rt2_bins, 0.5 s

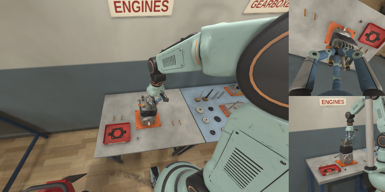R 391 90 268, 0 0 -100, 17 98 0, 7, tips 0 -13 146, 11 5 146, -9 5 146. Base. Head -8 50. Camera 47 199 744, 64 -9 -77, -14 -99 0

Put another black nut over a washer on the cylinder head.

0 128 128 128 128 127 25 255 128 128 128 129 128 129 127 128 129 128 128 128 128 128
